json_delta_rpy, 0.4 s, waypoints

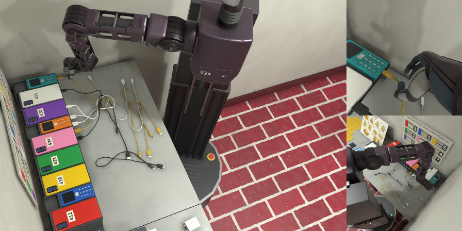R -23 -583 107, 19 -28 -94, -84 -54 0, 13, tips 15 21 90, 14 57 91, 6 37 61, -9 34 53, -18 34 48. Base. Camera 948 -175 1450, -53 4 -84, -11 99 12

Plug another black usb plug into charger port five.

{"arm": {"position": {"x": -15.2, "y": 26.4, "z": 18.0}, "rotation": {"roll": -4.3, "pitch": -2.8, "yaw": -2.6}, "thumb": {"thumb_x": -0.4, "thumb_y": -0.3, "thumb_z": 0.2}, "index": {"index_x": -0.7, "index_y": 0.8, "index_z": -0.1}, "middle": {"middle_x": 0.0, "middle_y": 0.0, "middle_z": 0.3}, "ring": {"ring_x": 0.0, "ring_y": 0.0, "ring_z": 2.4}, "little": {"little_x": 0.0, "little_y": 0.1, "little_z": 0.6}}}
